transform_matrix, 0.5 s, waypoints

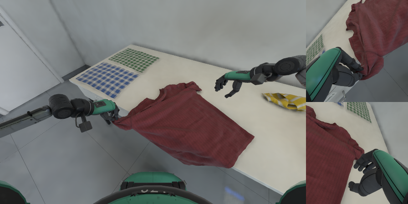R 492 -342 938, 1 0 -100, 88 47 0, 36, tips 15 21 124, 21 72 125, 4 73 125, -12 72 122, -28 75 109. L 396 191 853, 4 -4 -100, -71 70 -5, 0, tips 14 -40 124, 23 -52 126, 6 -52 126, -12 -46 122, -27 -48 109. Base. Head 0 43. Camera 135 0 1292, 64 0 -77, 0 -100 0
right matrix: -0.474 0.880 0.005 0.492 0.880 0.474 -0.004 -0.342 -0.006 0.003 -1.000 0.938; gripper: 0.036; thumb: 0.015 0.021 0.124; index: 0.021 0.072 0.125; middle: 0.004 0.073 0.125; ring: -0.012 0.072 0.122; little: -0.028 0.075 0.109
left matrix: -0.704 -0.709 0.035 0.396 -0.710 0.703 -0.036 0.191 0.001 -0.050 -0.999 0.853; gripper: 0.000; thumb: 0.014 -0.040 0.124; index: 0.023 -0.052 0.126; middle: 0.006 -0.052 0.126; ring: -0.012 -0.046 0.122; little: -0.027 -0.048 0.109
base: 0.000 0.000 0.000
head: -0.001 0.756

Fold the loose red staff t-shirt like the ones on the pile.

right matrix: -0.431 0.902 0.005 0.508 0.902 0.431 -0.004 -0.334 -0.006 0.002 -1.000 0.935
left matrix: -0.704 -0.709 0.035 0.396 -0.710 0.703 -0.036 0.191 0.001 -0.050 -0.999 0.852; thumb: 0.019 -0.076 0.106; index: 0.019 -0.030 0.116; middle: 0.005 -0.040 0.120
head: -0.001 0.752
